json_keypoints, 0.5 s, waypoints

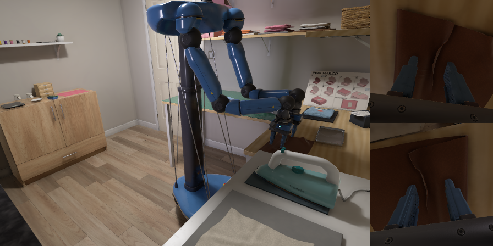R 502 -59 845, -11 -1 -99, -99 -1 11, 43. L 506 105 845, -10 0 -99, 99 1 -10, 43. Base. Camera 831 -1129 1380, -63 69 -36, 76 65 -6
{"right": {"points": [515.0, -58.8, 963.9, 532.7, -59.3, 841.2, 470.3, -59.7, 848.2]}, "left": {"points": [518.1, 105.4, 964.8, 537.0, 105.2, 842.2, 474.5, 104.6, 848.7]}, "base": [0.0, 0.0, 0.000]}

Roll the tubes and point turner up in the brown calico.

{"right": {"points": [484.7, -38.5, 969.0, 535.8, -38.0, 848.1, 429.5, -38.7, 850.0]}, "left": {"points": [489.1, 83.2, 969.4, 540.6, 83.7, 848.6, 434.1, 82.7, 850.2]}, "base": [0.0, 0.1, 0.000]}
